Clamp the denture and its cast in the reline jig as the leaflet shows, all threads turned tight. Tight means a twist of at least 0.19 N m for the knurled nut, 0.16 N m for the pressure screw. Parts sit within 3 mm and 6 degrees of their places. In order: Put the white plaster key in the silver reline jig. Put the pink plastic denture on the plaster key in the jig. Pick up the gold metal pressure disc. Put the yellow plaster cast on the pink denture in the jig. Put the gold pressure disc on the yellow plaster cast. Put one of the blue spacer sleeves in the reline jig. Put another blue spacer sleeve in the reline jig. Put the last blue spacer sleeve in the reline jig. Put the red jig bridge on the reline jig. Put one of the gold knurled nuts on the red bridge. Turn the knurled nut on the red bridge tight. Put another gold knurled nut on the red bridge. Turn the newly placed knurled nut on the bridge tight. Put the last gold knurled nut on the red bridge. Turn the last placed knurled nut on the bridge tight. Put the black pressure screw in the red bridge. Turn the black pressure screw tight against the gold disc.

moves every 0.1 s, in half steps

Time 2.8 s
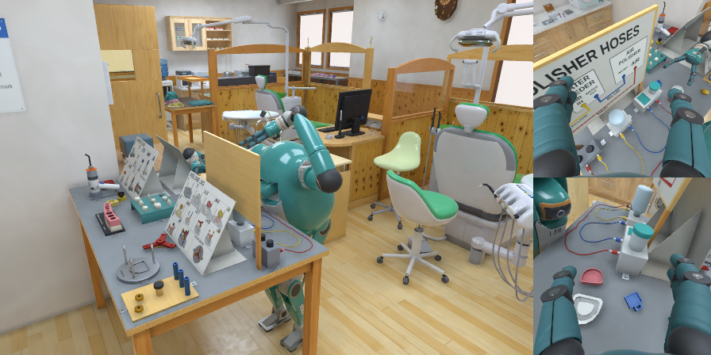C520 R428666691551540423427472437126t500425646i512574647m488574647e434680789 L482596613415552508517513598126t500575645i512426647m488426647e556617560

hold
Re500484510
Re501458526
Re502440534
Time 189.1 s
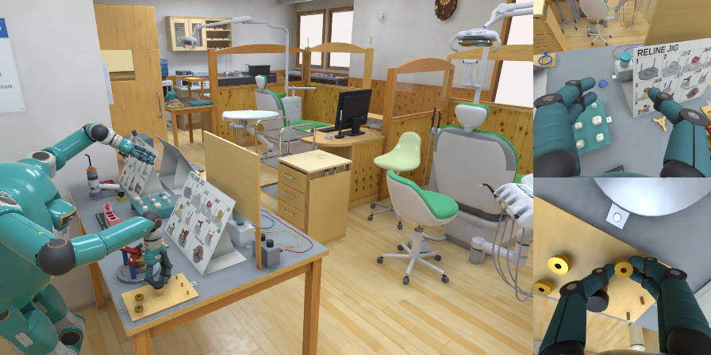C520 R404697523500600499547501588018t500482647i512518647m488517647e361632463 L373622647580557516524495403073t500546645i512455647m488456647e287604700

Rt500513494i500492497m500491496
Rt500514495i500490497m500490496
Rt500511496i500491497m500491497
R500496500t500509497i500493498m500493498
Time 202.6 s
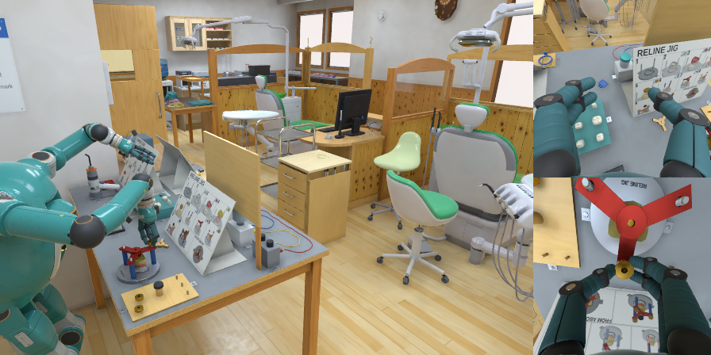C520 R391675556500600500439500580015t500484645i512518646m488517646e372625485 L373622647580557516523495403073t500546645i512455647m488456647e287604700

R496502501502604502500
R496500501502604502500
R496500501502604500500
R496500503502604500500
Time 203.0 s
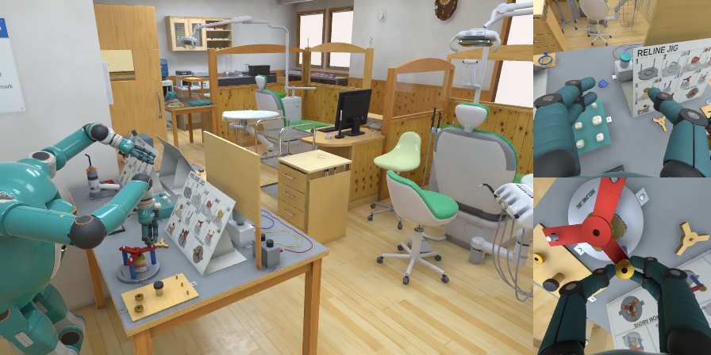C520 R390675556500600500512500599015t500484645i512518646m488517646e372625485 L373622647580557516523495403073t500546645i512455647m488456647e287604700

R496500503502604500500e500498502
R496500503502604500500
R498500502502604500500
R499502504504604501500
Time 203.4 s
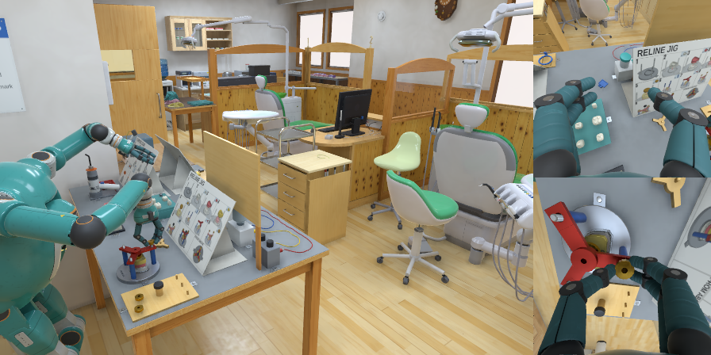C520 R390675557500600500578500562015t500484645i512518646m488517646e372625485 L373622647580557516524495403073t500546645i512455647m488456647e287604700

R499502504504604499500t500511496i500488495
R501500504502604500500e501498504
R501500504502602500500
R501500504502602500500
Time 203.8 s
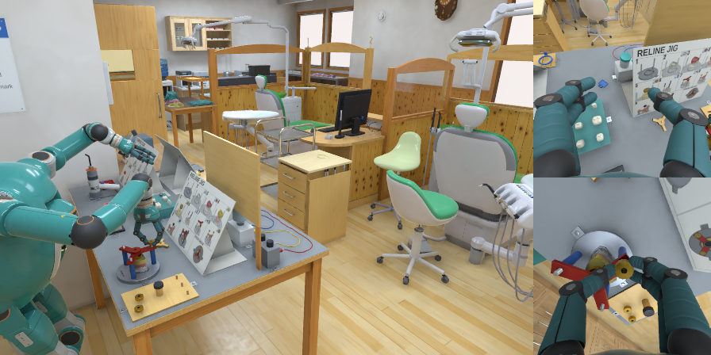C520 R390675557500600500599500489015t500484645i512517646m488517646e372626486 L373622647580557516523495403073t500546645i512455647m488456647e287604700

R501500504502604500500
R502500502502604500500
R502500502504604499500e500498500
R502500502504604499500
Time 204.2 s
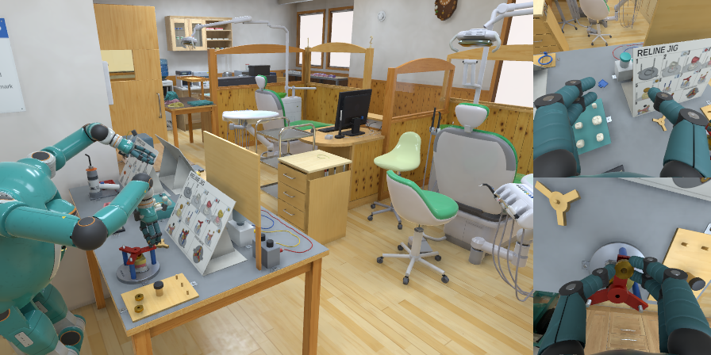C520 R390675558500600500564500423015t500484645i512517646m488517646e372627486 L373622647580557516524495403073t500546645i512455647m488456647e287604700

R504498499502604500500
R504500499502596500500
R502500500500562500500
hold
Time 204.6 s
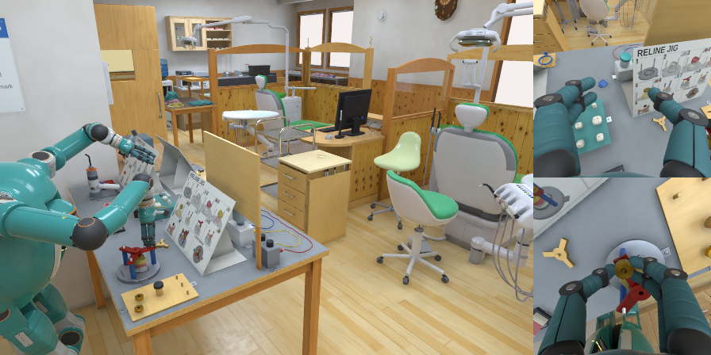C520 R391675557500600500504500400015t500484645i512517646m488516646e372628487 L373622647580557516523495403073t500546645i512455647m488456647e287604700

hold
hold
R500500500502498500500t500506498i500495498m500496499
R500500500500488500500t500501500i500499500m500499500
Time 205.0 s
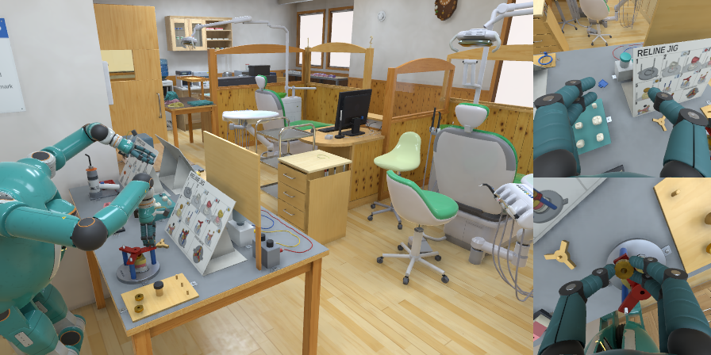C520 R391675558500600500504500400016t500483646i512517646m488517646e372628486 L373622647580557516523495403073t500546645i512455647m488456647e287604700

R500500500498450500500t500498500i500501500m500502500
R498500500498412500500t500497500i500503500m500503500
R498500500498392500500t500496500i500504500m500504500
R498500498498388500500i500504500m500504500e499492496
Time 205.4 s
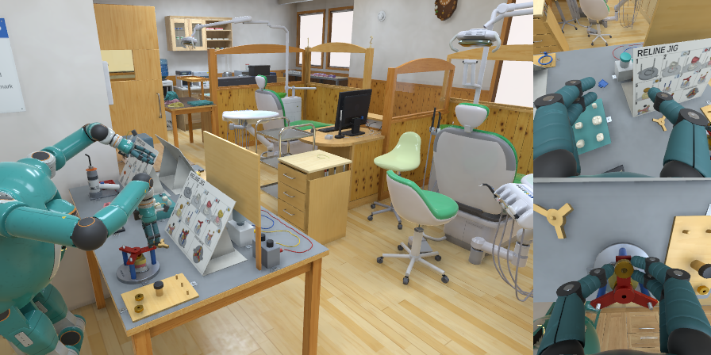C520 R390675557500600500564500423023t500480646i512521646m488521647e372627486 L373622647580557516523495403073t500546645i512455647m488456647e287604700

R498500498498388500500i500502500
R498500498498388500500i500499500
R496502499498388500500t500498500i500499500
R498502498498388500500i500500501
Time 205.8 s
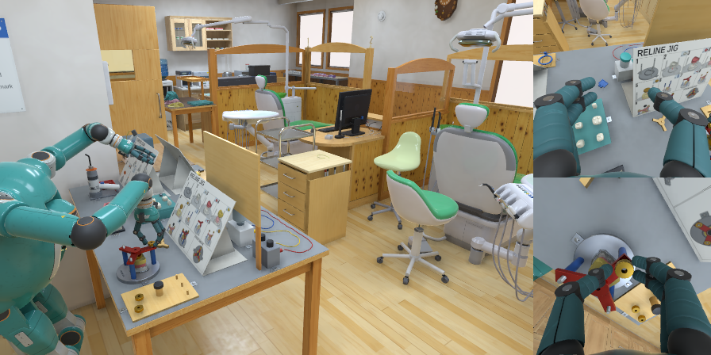C520 R390675557500600500600500496027t500478646i512521646m488522647e372626486 L373622647580557516524495403073t500546645i512455647m488456647e287604700

R498500498498388500500
R499500496498388500500i500501500
R499500496498388500500
R502500498498388500500e499490496
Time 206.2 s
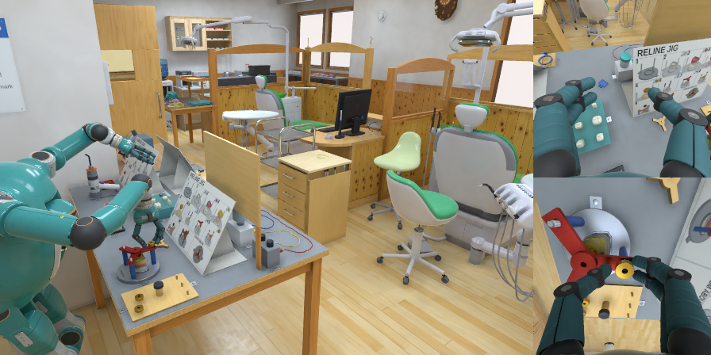C520 R390676556500600500570500571028t500477646i512522646m488522647e371626485 L373622647580557516523495403073t500546645i512455647m488456647e287604700

R502500498498388500500t500500499
R502500498498388500500
R502502498498388500500
R504500497498388498500
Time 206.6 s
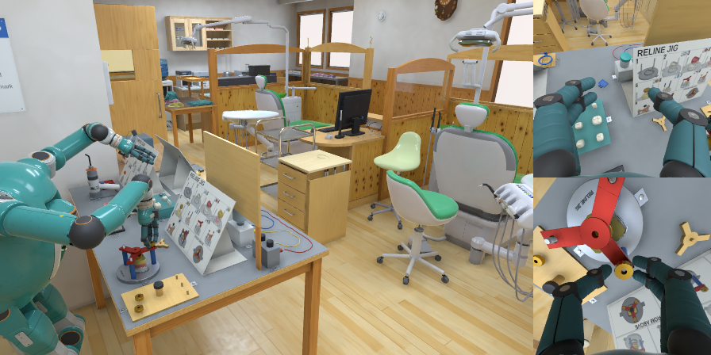C520 R390676556500600501504499600028t500477645i512522646m488522647e371625484 L373622647580557516523495403073t500546645i512455647m488456647e287604700

R504500497498388498500
R502500500496388501500
R502500502496388501500
R504500501498388500500
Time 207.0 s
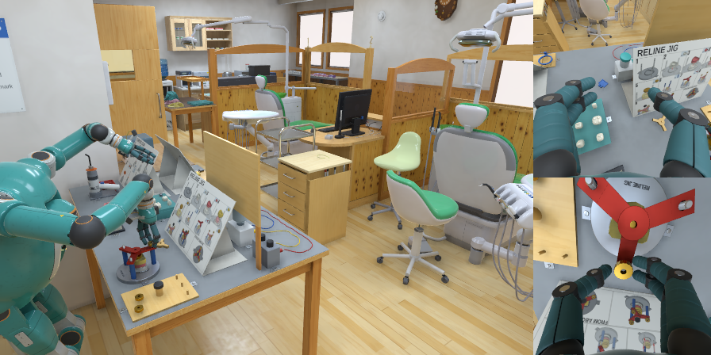C520 R391675556500600500422500562028t500477645i512522646m488522647e372625485 L373622647580557516524495403073t500546645i512455647m488456647e287604700

R504500501498388500500
R502500502498388500500e502492500
R500500502498388500500
R500500502498388500500
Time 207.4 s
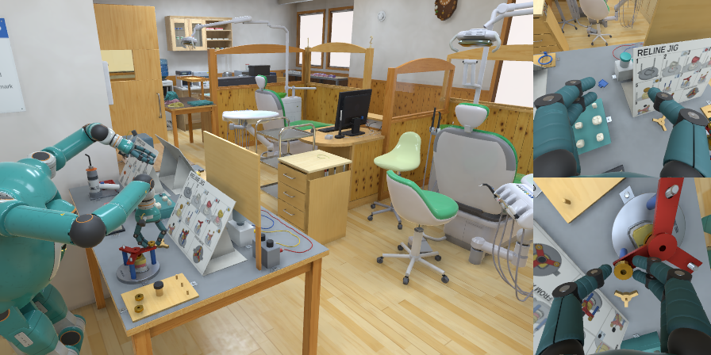C520 R391676556499600500401499483028t500477645i512522646m488522647e372624485 L373622647580557516524495403073t500546645i512455647m488456647e287604700

R501498504498388498500
R501500504498396498500
R500500502500434500500
R500500500500476500500
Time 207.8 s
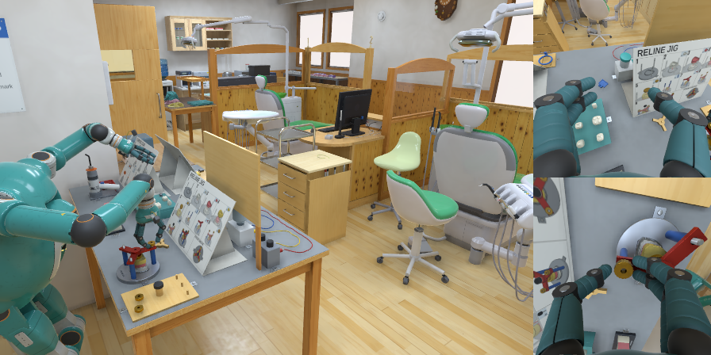C520 R391676557500600500428500430028t500477645i512522646m488522647e372624486 L373622647580557516524495403073t500546645i512455647m488456647e287604700

hold
hold
R500500500500502500500t500503500i500496500m500496500
R500500500500506500500t500508500i500493500m500492500
R500500500500512500500t500503499i500498499m500497499
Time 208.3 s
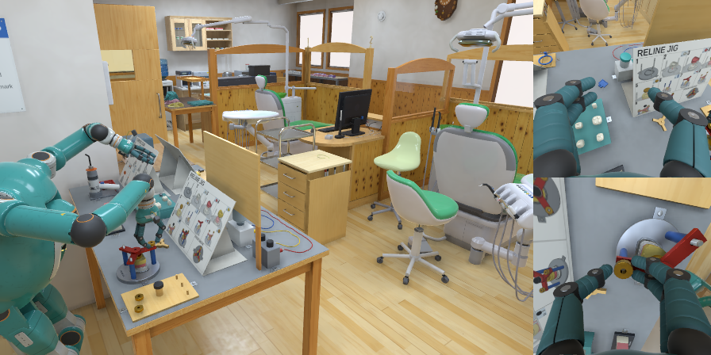C520 R391676557500600500428500431023t500479645i512519646m488520647e372624485 L373622647580557516524495403073t500546645i512455647m488456647e287604700

R500500500500522500500t500502500i500498500m500499500
R502500498502556500500t500499500i500496500
R502500498502590500500t500499501i500497501e497498496
R499500496502606502500i500496501
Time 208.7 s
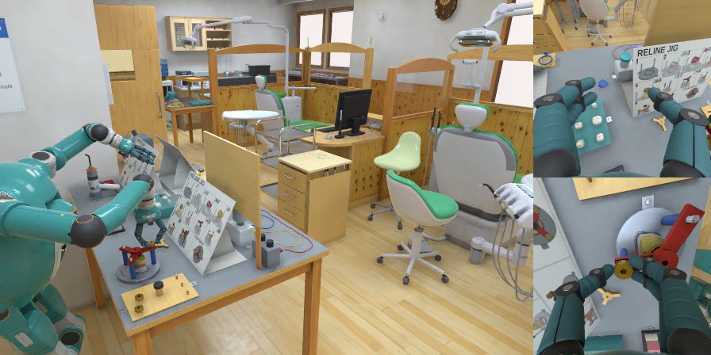C520 R391676557500600500410500456020t500480645i512517646m488520647e372624485 L373622647580557516523495403073t500546645i512455647m488456647e287604700

R498500498502610500500t500503499i500499499m500496499
R498502498502612500500t500509497i500495498m500492498
R500500500502612500500t500513495i500493496m500489496e499498496
R498500498502610500500i500493497
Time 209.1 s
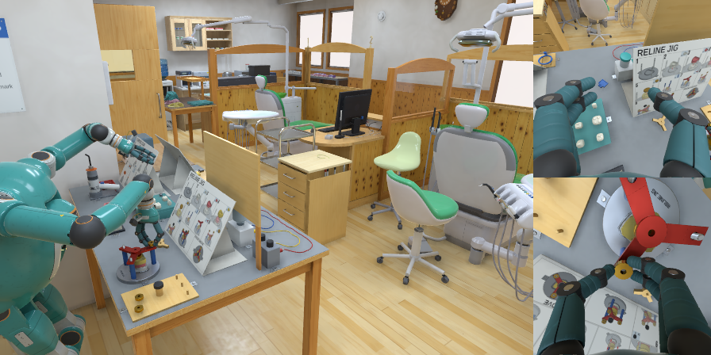C520 R391676556500600500411500545017t500482645i512515646m488518647e372625485 L373622647580557516523495403073t500546645i512455647m488456647e287604700

R498500498502610500500t500512496i500491497m500489497
R498500498502612500500t500511496m500489497
R498500498502612500500
R496500501502610500500m500489496e500498498
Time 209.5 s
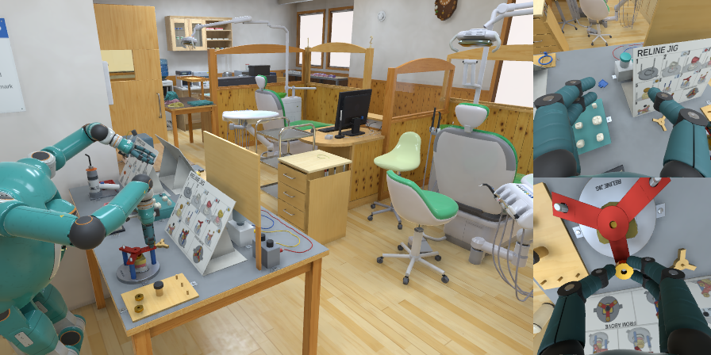C520 R390676556500600500473500596016t500483645i512514646m488518647e371626485 L373622647580557516523495403073t500546645i512455647m488456647e287604700

R498500500502610500500
R498500500502610500500
R498500500502612500500
R498500502502612500500e500500500
